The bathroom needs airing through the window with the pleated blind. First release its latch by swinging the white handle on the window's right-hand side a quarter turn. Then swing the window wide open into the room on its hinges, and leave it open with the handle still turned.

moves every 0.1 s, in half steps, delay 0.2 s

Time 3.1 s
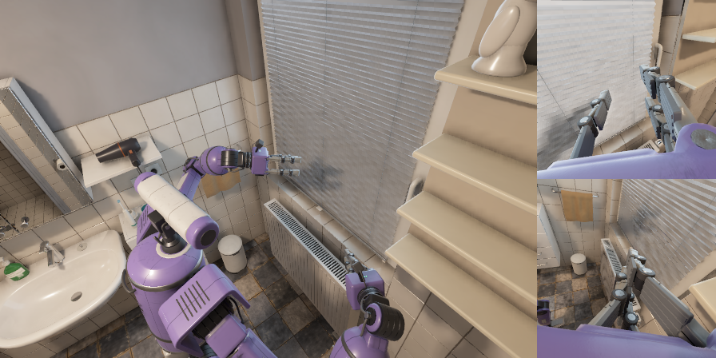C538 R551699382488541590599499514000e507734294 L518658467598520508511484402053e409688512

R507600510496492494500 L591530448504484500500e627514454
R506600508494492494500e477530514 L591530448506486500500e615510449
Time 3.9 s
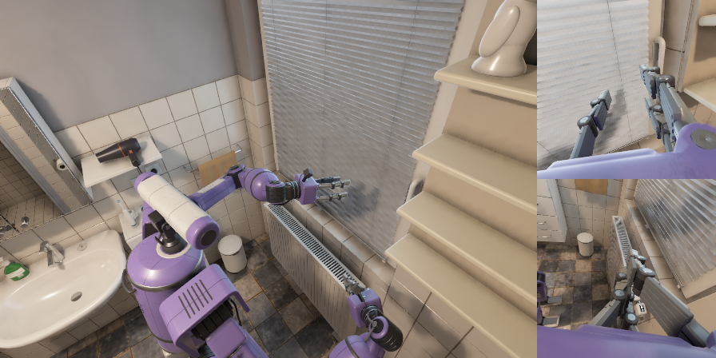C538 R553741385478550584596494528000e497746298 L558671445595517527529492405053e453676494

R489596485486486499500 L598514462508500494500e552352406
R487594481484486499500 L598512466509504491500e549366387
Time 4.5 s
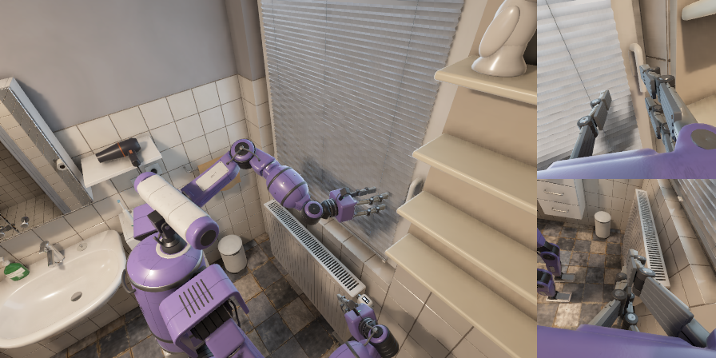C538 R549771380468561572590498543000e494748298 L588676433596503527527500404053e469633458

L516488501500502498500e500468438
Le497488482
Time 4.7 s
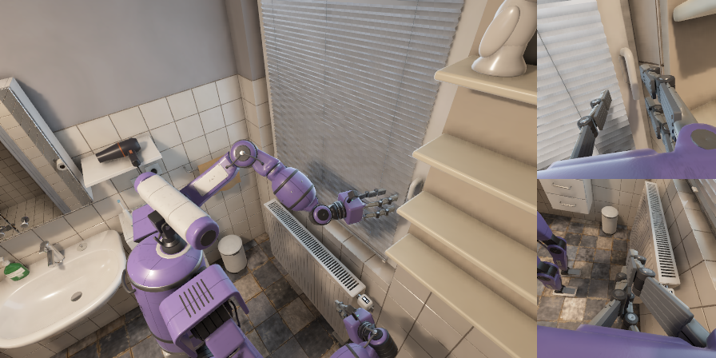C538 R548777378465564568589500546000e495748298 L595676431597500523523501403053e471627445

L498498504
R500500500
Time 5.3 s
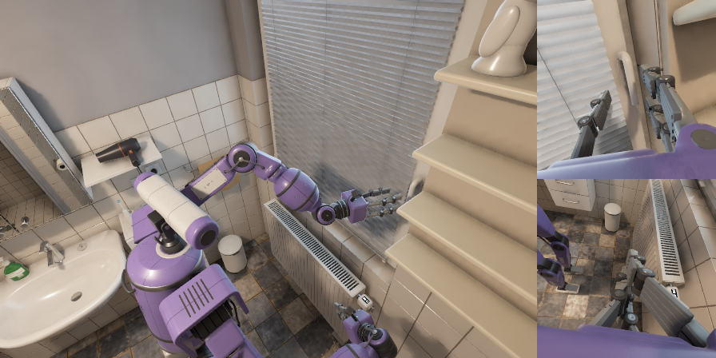C538 R547777378465564568589500546000e495748298 L595675431597500523523500403053e471626442

hold
hold
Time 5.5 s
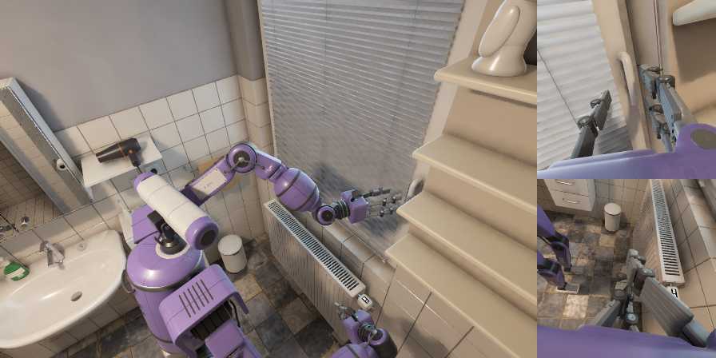C538 R547777378465564568589500546000e495748298 L595675432597500524524500403053e471626442

hold
hold
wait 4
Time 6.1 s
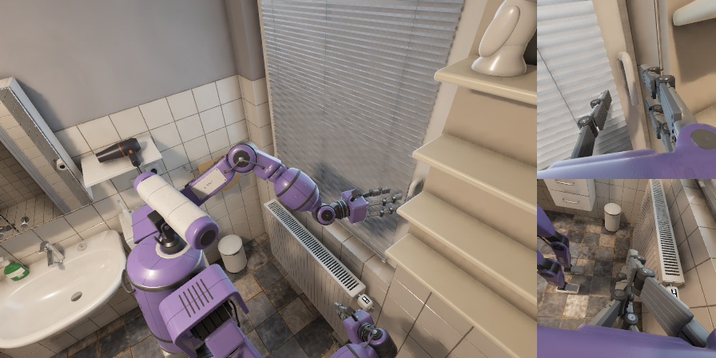C538 R547777378465564568589500546000e495748298 L595675432597500524524500403053e471626442

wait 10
L514506501500500500490
L530512500500500500487
L542516501e521532489
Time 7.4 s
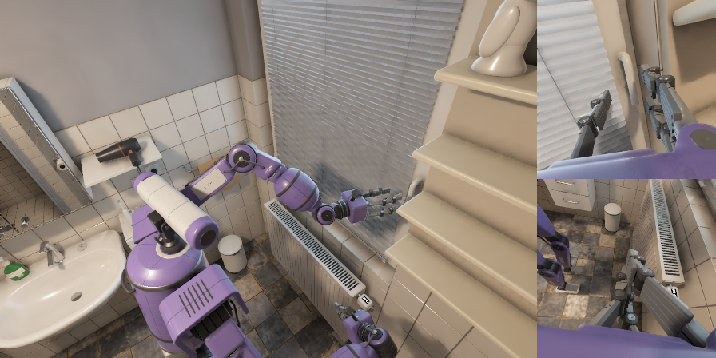C538 R547777378465564568589500546000e495748298 L596675432597500524524500403053e472627442

L548514503500500500483e523536484
L548510505e523538486
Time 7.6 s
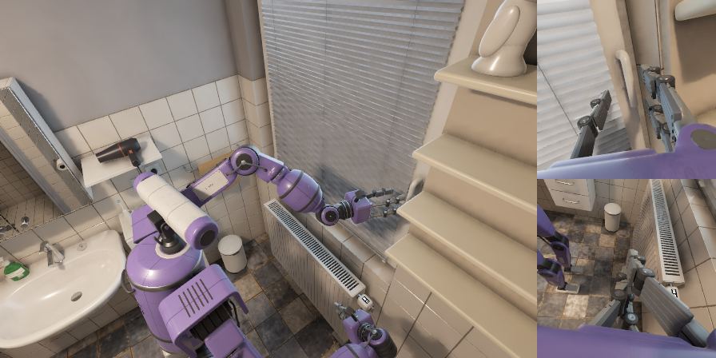C538 R547777378465564568589500546000e495748298 L600677432597500524524500403047e474630441

L547508507500500500497e521538489
L537504508e516532493
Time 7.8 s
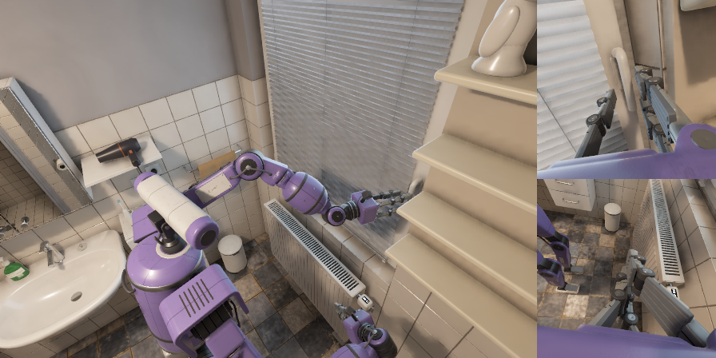C538 R547777378465564568589500546000e495748298 L607679432597500524524500403034e477635439

L526500506e510522495
L512498503e504510496
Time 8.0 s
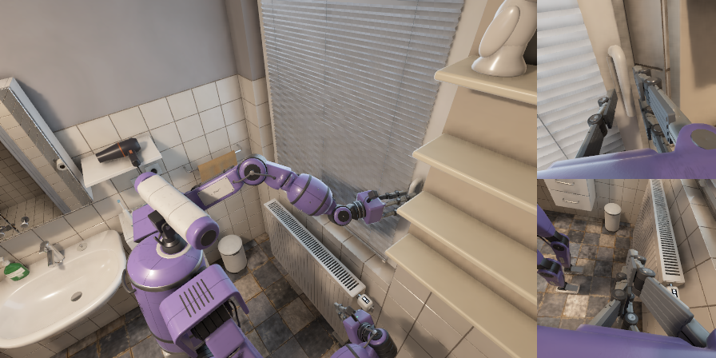C538 R548777378465564568589500546000e495748298 L611679433597500524524500403033e479639438

hold
hold
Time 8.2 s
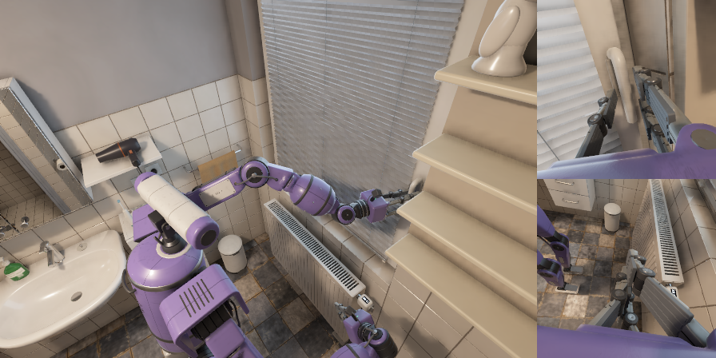C538 R547777378465564568589500546000e495748298 L612679433597500524524500403033e480640438

L500500500500502500467
hold
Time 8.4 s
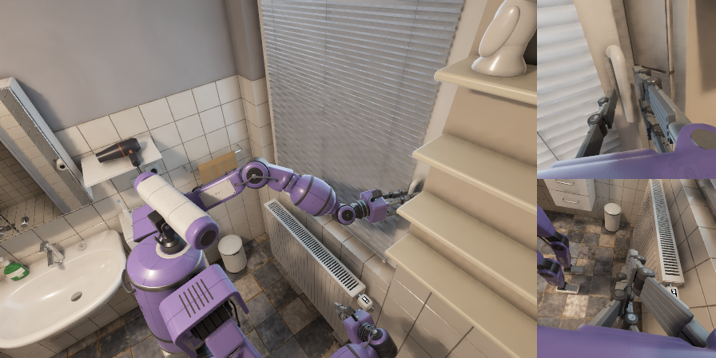C538 R547777378465564568589500546000e495748298 L612679433597500523523500403033e479640438

L500500502500500500500
hold
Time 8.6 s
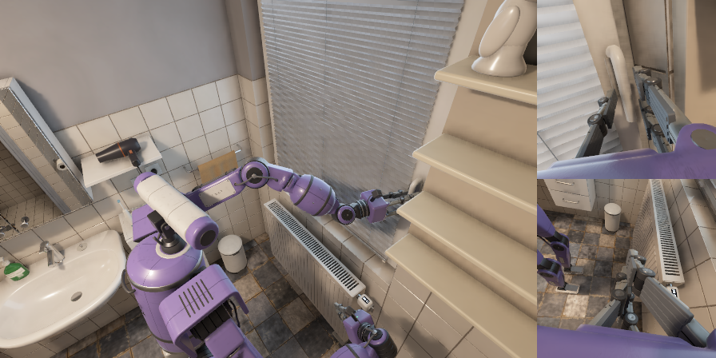C538 R547777378465564568589500546000e495748298 L612679433597500523523500403033e479640438

hold
hold
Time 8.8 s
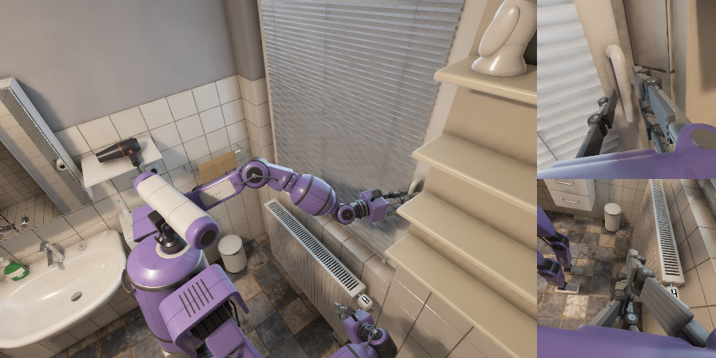C538 R547777378465564568589500546000e495748298 L612679433597500523523500403019e479640438

hold
hold
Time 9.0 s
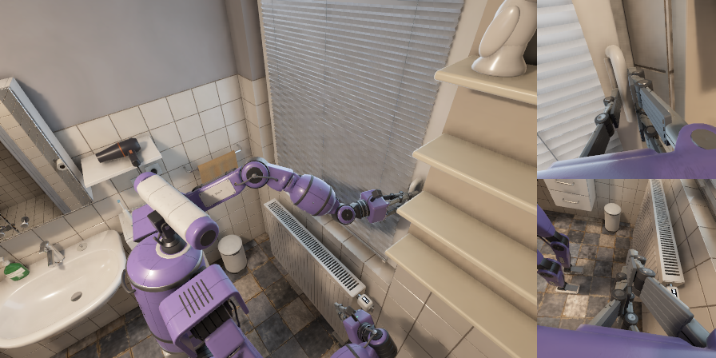C538 R547777378465564568589500546000e495748298 L612679433597500523523501403017e479640438

hold
L498500506504500504500
L495498510513500509500
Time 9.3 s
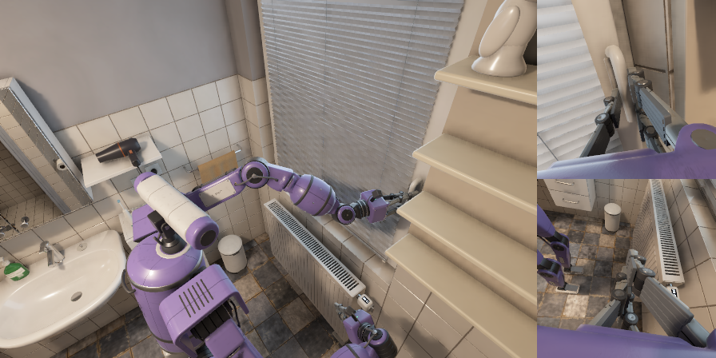C538 R547777378465564568589500546000e495748298 L612679433597500523523501403017e479640438

L491498515523498517500e490478505
L489496519529498520500e486474505
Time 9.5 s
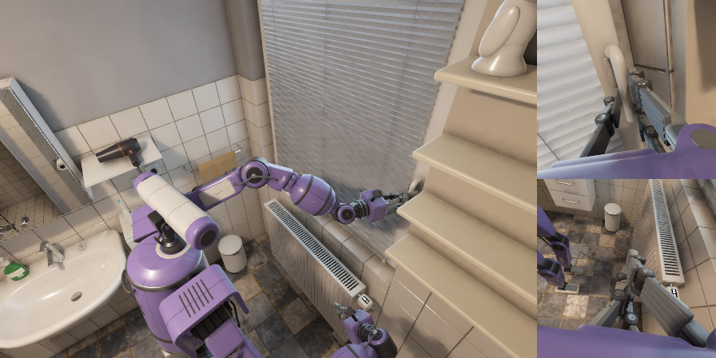C538 R547777378464564568589500546000e495748298 L612679434597503523523508403017e479638438

L487494521531498522500e486472505
L487492521531498522500e486474507
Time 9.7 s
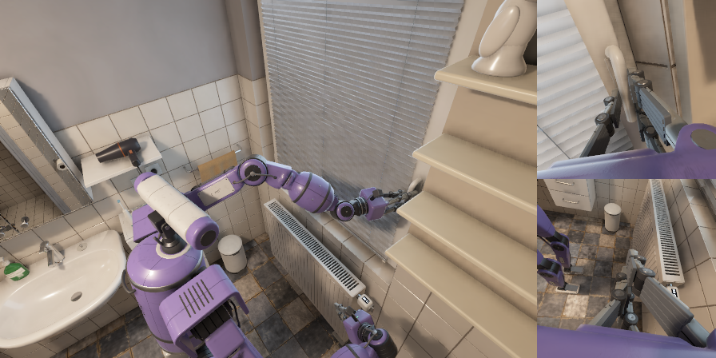C538 R547777378465564568589500546000e495748298 L610678436597508524521522405017e478636439

L489490519531498522500e487478509
L489488519531498522500e488480507
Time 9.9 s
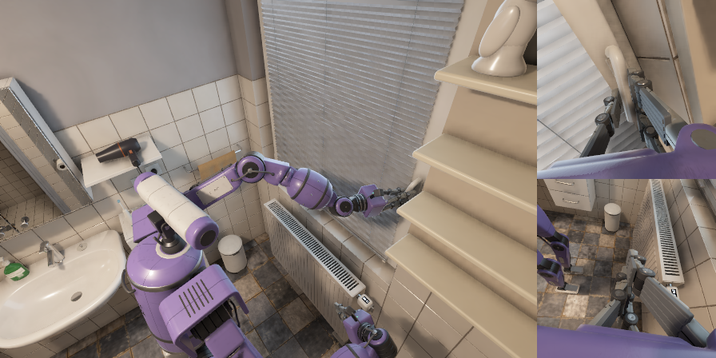C538 R547777378464564568589500546000e495748298 L609678438596511524520531407017e476633440

L489488519531498522500e488480503
L491486517531498520500e490482501
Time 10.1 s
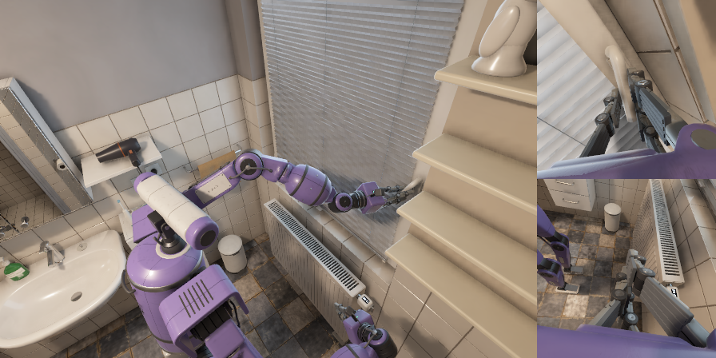C538 R547777378465564568589500546000e495748298 L608677439595516526517544412017e475631441

L491484517531498520500e492486501
L491484515531498520500e494490502
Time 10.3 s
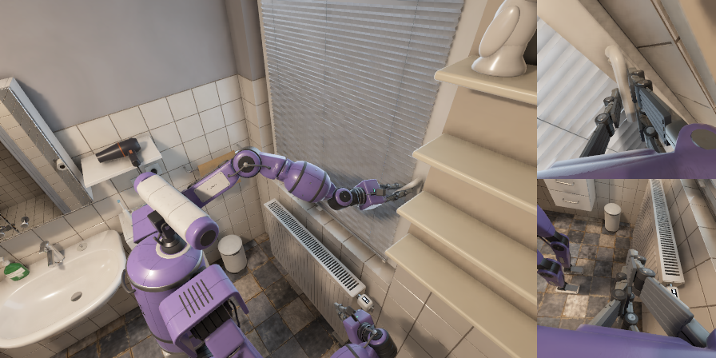C538 R547777378465564568589500546000e495748298 L607676441594520528512556418017e474629441

L493482514533498520500e494492500
L493482512531498520500e497490492
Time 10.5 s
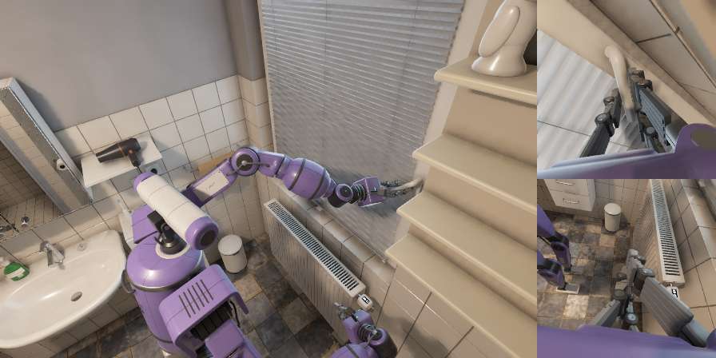C538 R547777378465564568589500546000e495748298 L606674443592525531506569427017e473628442

L495480510531498520500e497488484
L495480510533498520500e499496490
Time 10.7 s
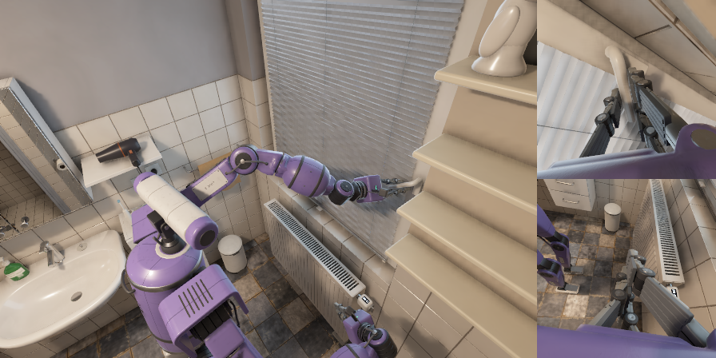C538 R547777378465564568589500546000e495748298 L605672444590528534501575434017e472627441

L495480508533498520500e501496486
L497480508533498520500
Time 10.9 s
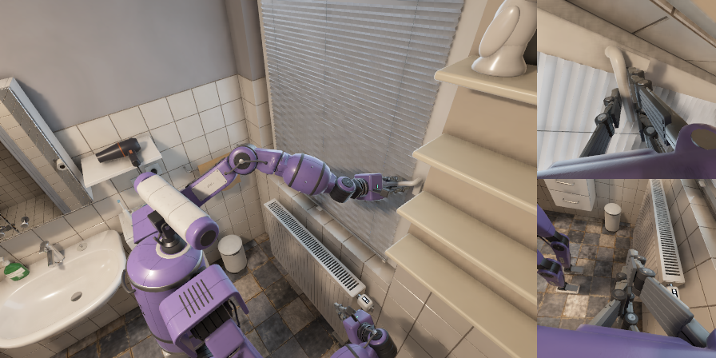C538 R547777378465564568589500546000e495748298 L605670445587531537495583444017e472626440

L496478506533498518500
L498478504533498518500
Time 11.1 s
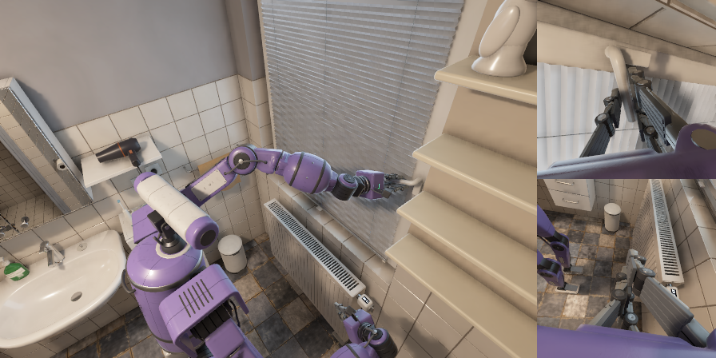C538 R547777378464564568589500546000e495748298 L604668445585533541488588454017e472626438

L498478504533498518500
L500478502533498518500
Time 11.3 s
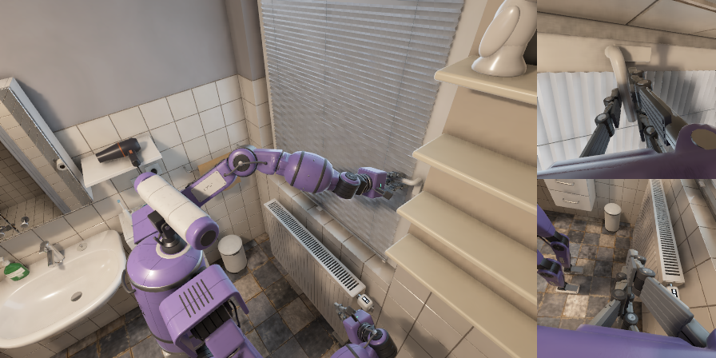C538 R547777378465564568589500546000e495748298 L604665446582535546479592468017e473625436

L500484502525498512500
L500490500514498507500
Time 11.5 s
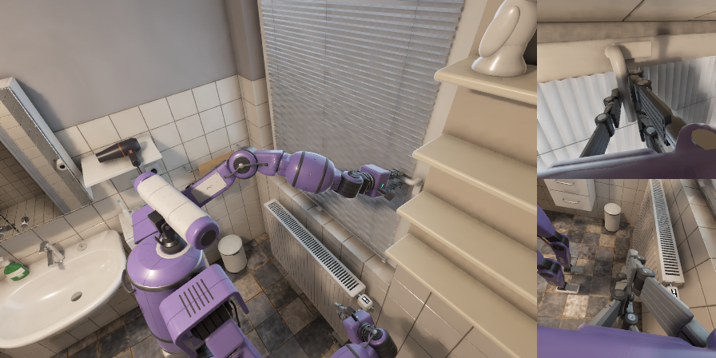C538 R547777378465564568589500546000e495748298 L604664446579535549473593476017e474626433

L494494496508500501500
L483496491
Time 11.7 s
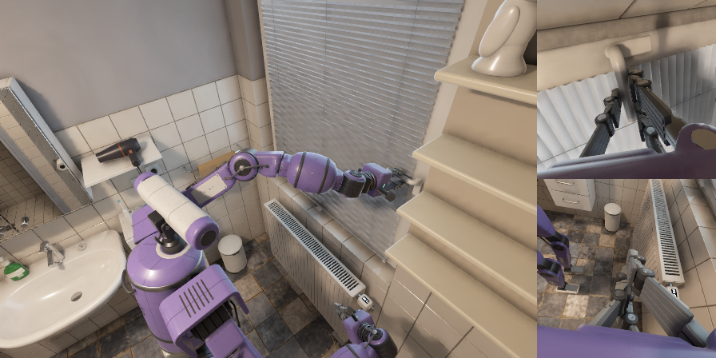C538 R547777378464564568589500546000e495748298 L604663446578535551470594481017e474627432

L467498482504504500500
L452498473504506500500
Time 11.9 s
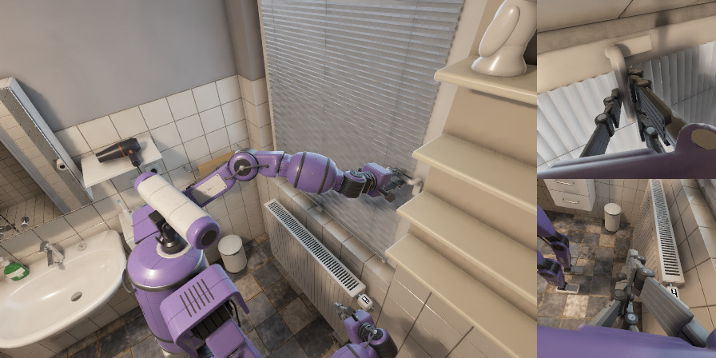C538 R548777378464564568589500546000e495748298 L602663445579535551470594482017e473625432

L436498466502508500500
L425498463502510500500e452446525
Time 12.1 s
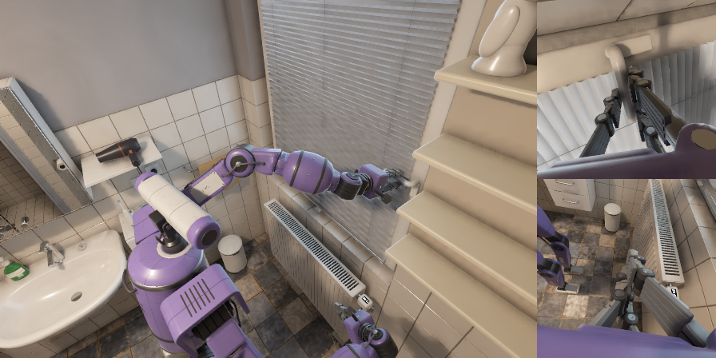C538 R548777378464564568589500546000e495748298 L596662441580534549470594483017e469619433

L417498461502510500500
L413498461500510500500e450456531
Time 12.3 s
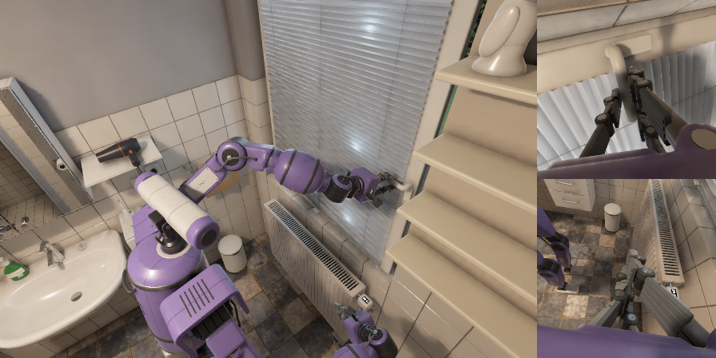C538 R548777378464564568589500546000e495748298 L589662438582534546470594484017e463613435

L411498462500510502500e451464541
L409498464500510502500e450464535
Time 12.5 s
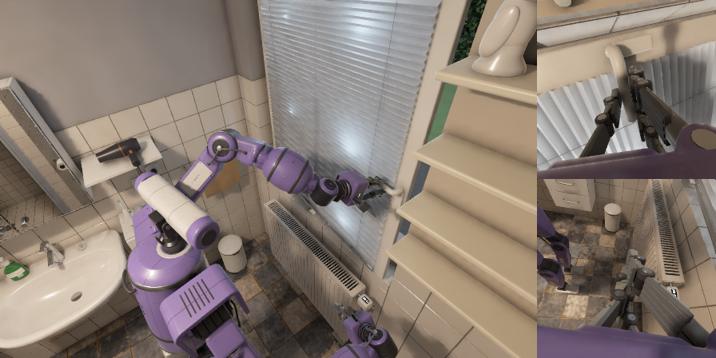C538 R548777378464564568589500546000e495748298 L580662433584534542469594486017e457607439

L410498466500510502500e446466528
L408498468500510502500e449478543
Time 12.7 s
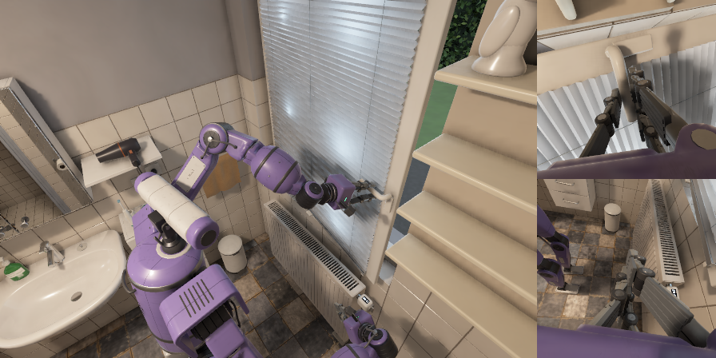C538 R548777378464564568589500546000e495748298 L569662429586534538469594487017e451603443

L408498472500510502500e451484545
L408498474500510500500e450484537
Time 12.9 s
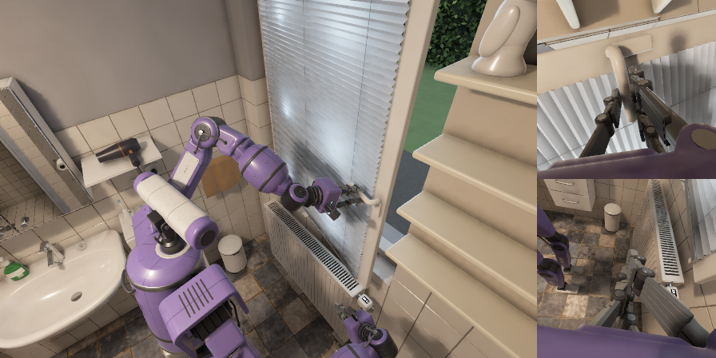C538 R548777378464564568589500546000e495748298 L559662425588534534468594489017e445600448

L406498476500510500500e453492543
L406498478502510500500e455498547
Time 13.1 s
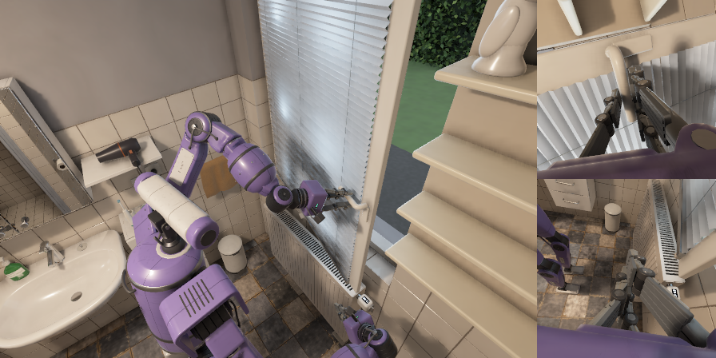C538 R548777378465564568589500546000e495748298 L548662422589534530467594490017e439599453

L413498482502510500500e461506551
L423498487502508500500e465506542
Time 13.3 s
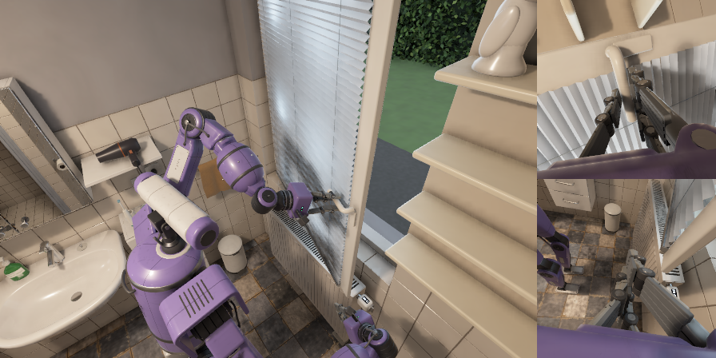C538 R547777378464564568589500546000e495748298 L535662419591534524467594492017e433598458

L439498492502506500500
L456498495502504500500
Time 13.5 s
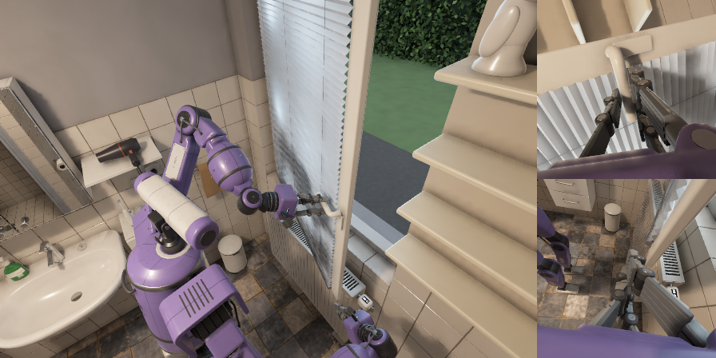C538 R547777378465564568589500546000e495748298 L528662417592534522467594493017e429599464

L470498498
L482498499502500500500e495502508
